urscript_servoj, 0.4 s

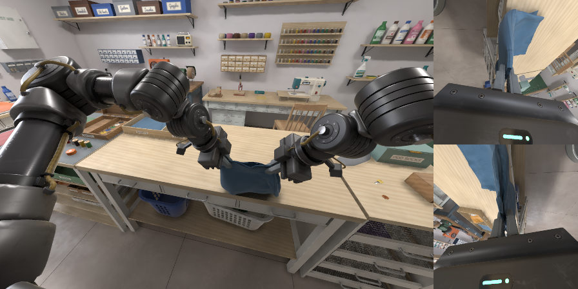R joints 116 29 -89 126 -67 -1 97, 485 -64 1139, 37 41 -83, -91 -2 -41, 6. L joints 115 28 -87 127 -69 -1 100, 483 64 1139, 38 -40 -83, 91 1 41, 6. Torso joints 737. Base. Camera 136 20 1451, 80 19 -57, 23 -97 0
servoj([2.0171, 0.5037, -1.5449, 2.2047, -1.1669, -0.0132, 1.6903]) # right
rq_move(241) # right
servoj([2.0059, 0.4944, -1.5209, 2.2164, -1.1997, -0.0258, 1.7370]) # left
rq_move(241) # left
set_torso([0.737])
set_base([0.000, 0.000, 0.0000])

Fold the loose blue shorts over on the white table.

servoj([2.0769, 0.4982, -1.5481, 2.0687, -1.1637, 0.0388, 1.5707]) # right
servoj([2.0651, 0.4924, -1.5211, 2.0745, -1.1982, 0.0281, 1.6074]) # left
set_base([0.000, 0.000, -0.0006])
